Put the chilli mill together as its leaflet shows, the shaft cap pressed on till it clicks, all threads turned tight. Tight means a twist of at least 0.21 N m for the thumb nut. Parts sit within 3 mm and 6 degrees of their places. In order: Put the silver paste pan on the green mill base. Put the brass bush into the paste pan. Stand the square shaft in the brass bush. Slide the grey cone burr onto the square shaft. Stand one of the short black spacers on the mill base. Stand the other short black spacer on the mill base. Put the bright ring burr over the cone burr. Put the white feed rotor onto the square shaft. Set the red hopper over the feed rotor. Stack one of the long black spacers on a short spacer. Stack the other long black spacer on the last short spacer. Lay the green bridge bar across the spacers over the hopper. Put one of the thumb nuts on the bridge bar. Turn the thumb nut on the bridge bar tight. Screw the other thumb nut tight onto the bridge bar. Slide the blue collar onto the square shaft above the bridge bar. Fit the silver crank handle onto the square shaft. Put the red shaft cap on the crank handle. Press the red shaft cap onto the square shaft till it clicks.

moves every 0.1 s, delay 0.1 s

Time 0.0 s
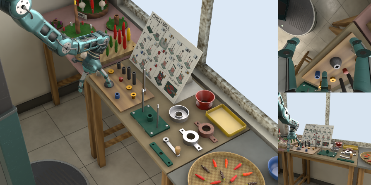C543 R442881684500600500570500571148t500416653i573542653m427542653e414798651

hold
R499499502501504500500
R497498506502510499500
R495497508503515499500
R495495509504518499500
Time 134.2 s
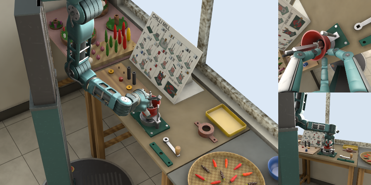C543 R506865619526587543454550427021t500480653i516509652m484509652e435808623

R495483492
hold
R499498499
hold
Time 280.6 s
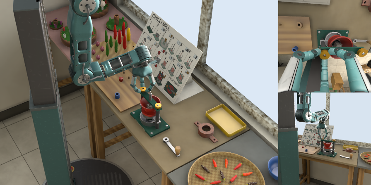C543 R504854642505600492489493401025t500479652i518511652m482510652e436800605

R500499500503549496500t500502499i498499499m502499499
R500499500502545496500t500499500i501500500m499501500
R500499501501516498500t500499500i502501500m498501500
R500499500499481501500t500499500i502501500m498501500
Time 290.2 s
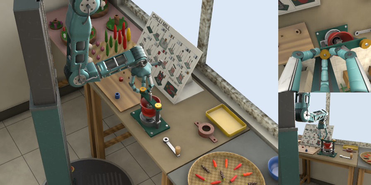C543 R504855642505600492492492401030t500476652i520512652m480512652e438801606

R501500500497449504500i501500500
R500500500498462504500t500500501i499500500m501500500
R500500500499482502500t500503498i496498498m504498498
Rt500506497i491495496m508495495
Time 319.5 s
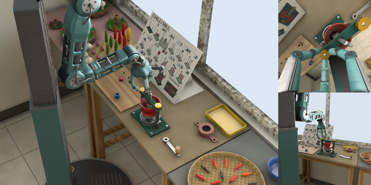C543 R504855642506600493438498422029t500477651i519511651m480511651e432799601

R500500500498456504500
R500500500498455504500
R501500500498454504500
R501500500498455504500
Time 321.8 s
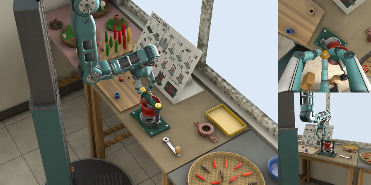C543 R504855642505600492560491420022t500482650i518510651m484509651e450802610

R501499500502535497500
R501499499502544496500
R499499498502546497500
R497499498503547497500t500522488i471483478m533480476
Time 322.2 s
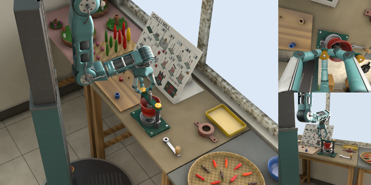C543 R505855642505600492516491402022t500482650i515509650m481511652e443801608

R497500500503547496500t500523487m534480474
R499500502503547496500t500526486i473485480m531481476
R500503501502544496500t500527485i473485481m529482477
R500505500502529498500t500518490i472484479m527485481
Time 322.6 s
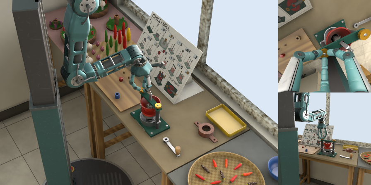C543 R504854642505600492447496415015t500485648i515509650m486508649e433799602

Rt500518489i471483478m527484480
hold
hold
R501501501500500500500
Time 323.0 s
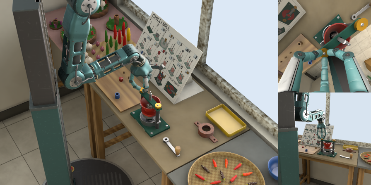C543 R504854642506600493440497420015t500485648i515508650m486508649e432799601

hold
hold
hold
R500500500500500500500t500519489i471483477m528484479
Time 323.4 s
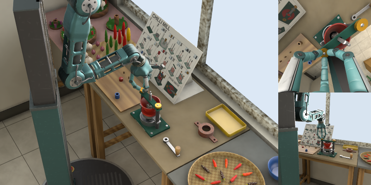C543 R504854642505600493441497420015t500485649i515508650m486508649e432799601

hold
hold
hold
R500500500500500500500
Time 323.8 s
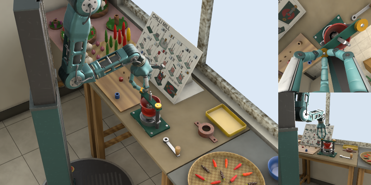C543 R504854642505600492441497419015t500485649i514508650m486508650e432799601

hold
hold
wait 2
R500503500500502500500t500514493i477487484m521488485
R501505500500504500500t500501500i493496496m506496497
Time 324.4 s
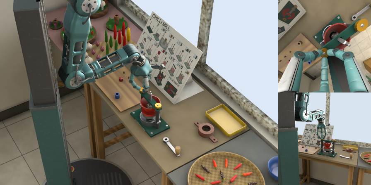C543 R504854642505600492441497419015t500485649i515508650m486508650e432799601

R501506500t500490503i506503501m493504502
Rt500488504i509505502m490505503
Rt500486505i510506503m489507504
Rt500484506
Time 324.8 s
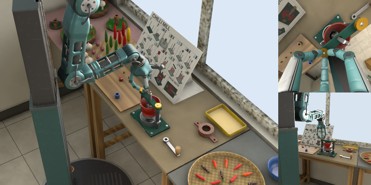C543 R504854642505600493439498421021t500484648i517510651m483510650e432799601

Rt500482507i502501501m498501501
Rt500480507
Rt500498501
Rt500505498
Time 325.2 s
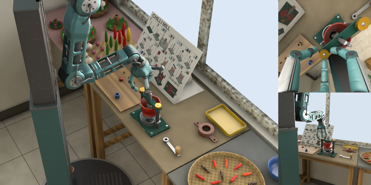C543 R504855642505600492439497421042t500467654i524514653m476514653e432799601

Rt500507498
hold
R500499500t500502500
R500492501500497500500t500501500
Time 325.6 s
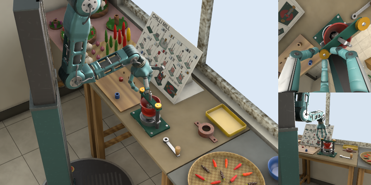C543 R504855642505600492438497421038t500472653i523513653m477514653e432799601

R498483502501493501500t500501499i499499499m502499499
R491483507502488502500t500502500i499499500
R482488514502484503500m501499500
R470494524502482503500t500501500
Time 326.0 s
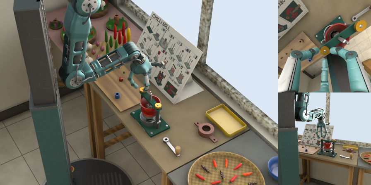C543 R503850643504600494446497416035t500474652i523513652m478513652e432799601

R462498531503484502500
R457506534503487502500
R458513534502489502500
R462526530501491502500
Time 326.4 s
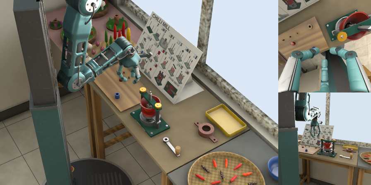C543 R488849655503600498467499406034t500475652i522513653m478513653e433798594

R470538525502493502500
R479549517502496502500
R486553511501498501500
R492550506501499500500
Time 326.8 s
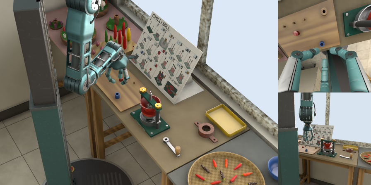C543 R475864665500600499478499403034t500475652i522513653m478513653e439799591

R496543503501499500500
R499527501
hold
hold
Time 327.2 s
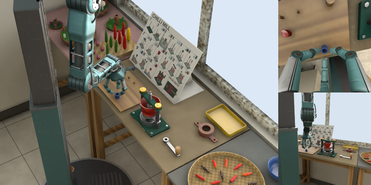C543 R472881667500600500479500402034t500475652i522513653m478513653e442800594

hold
R500507500
R500514500t500503500i497498500m503498500
R501515500t500505500i495497500m505497500
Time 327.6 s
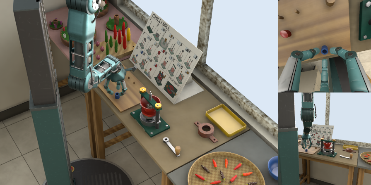C543 R472882667500600500479500402034t500475652i522513653m478513653e443800595

R501511501
Rt500505500i495497500m505497500
Rt500505500i495497500m505497500
R499500499t500505500i495497500m505497500
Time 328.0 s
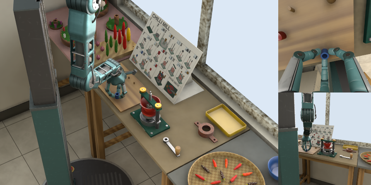C543 R473887667500600500479500402024t500480652i517510653m483510653e443800597

Rt500501500i498499499m502499499
Rt500504498i494496496m506496496
Rt500507496i489494494m510494494
Rt500509495i488493493m512493493
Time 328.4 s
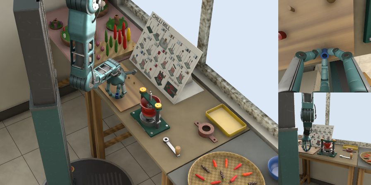C543 R473887667500600500479500402020t500482653i516509653m484509653e443800596

Rt500508496
Ri489494494
hold
R501497500
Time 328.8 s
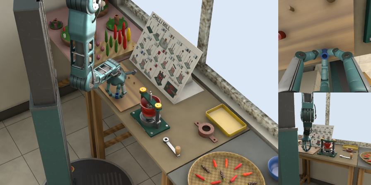C543 R472887667500600500479500402018t500483652i515508652m485509652e443800596

R501481500
R501463499
R503451497
R505447494
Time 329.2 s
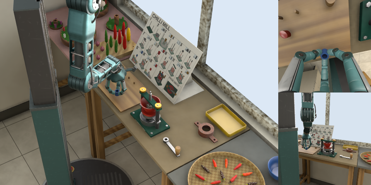C543 R473879667500600500479500402018t500483652i515508652m485509652e442799594

R509445492
R513447488
R518450483
R523454479
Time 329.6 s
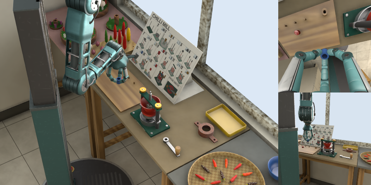C543 R476857664500600500479501402018t500483652i515508652m485509652e437798590

R528461474
R533468469
R536476465
R539482464
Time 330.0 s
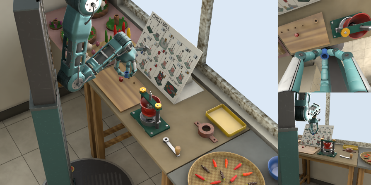C543 R487840653500600501479501402018t500483652i515508652m485509652e432799597

R541487462
R541491462
R538499464
R532508469
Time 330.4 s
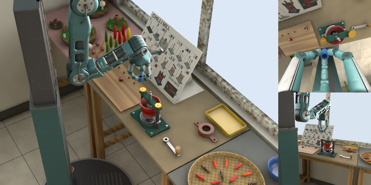C543 R504834637500600501479501402018t500483652i515508652m485509652e440801608

R520515480
R508517492
R501511498
hold
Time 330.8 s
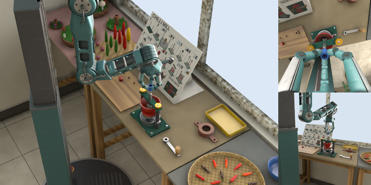C543 R513839628500600500479500402018t500483652i515508652m485509652e446801610

hold
hold
hold
hold
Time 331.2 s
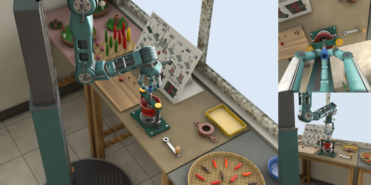C543 R513840628500600500479500402018t500483652i515508652m485509652e446801610

R501501501
R501503502501501501500
R501504502
R501505501
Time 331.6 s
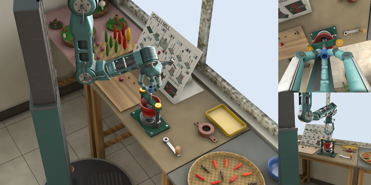C543 R513840628499600501478501402018t500483652i515508652m485509652e446801610

R501506500
R500506500
R500505500
R500505500
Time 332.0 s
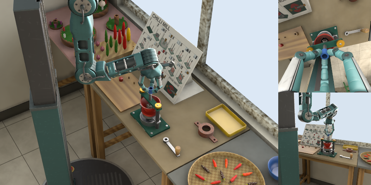C543 R513842629499600501478501402018t500483652i515508652m485509652e446801610

R500505500
R499506500
R500506500
R500505500
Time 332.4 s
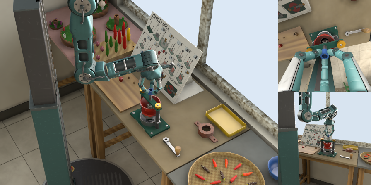C543 R513845629499600501478501402018t500483652i515508652m485509652e445801610

R500504500
hold
hold
hold
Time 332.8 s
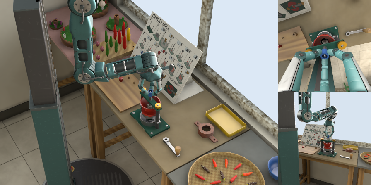C543 R513846629499600501478501402018t500483652i515508652m485509652e445801610

R500509500
R500518500
R500518500
R500512500t500506498i492496497m508494496
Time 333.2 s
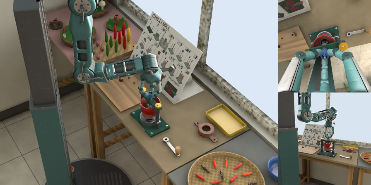C543 R513850629499600501478501402018t500483652i515508652m485509652e444801610

Rt500502499i497499499m503498499
Rt500499500i501500500m499500500
R500500500t500499500m499501500
Rt500498500i501501500m499501500
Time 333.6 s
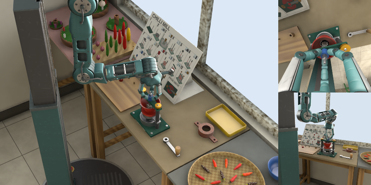C543 R513853629499600501478501402021t500481652i516509653m484509653e444801610

Rt500498500i502501500m498501500
Rt500497500i503502500m497502500
hold
Rt500498500i502501500
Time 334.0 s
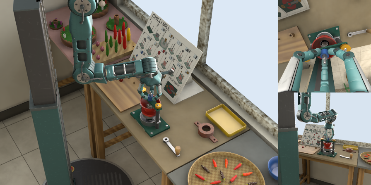C543 R513853629499600501478501402027t500478652i518511653m481511653e444801610

Ri502501500
Rt500499500
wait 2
R501484498500503500500t500497500i503502500m497502500
R504469494500507500500
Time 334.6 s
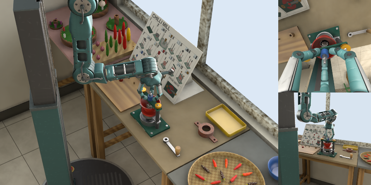C543 R513853629499600501478501402030t500477652i520512653m480512653e444801610

R510472483499512499500t500497500i502501500
R516486472499516500500
R521503463500518500500
R524516459500518500500
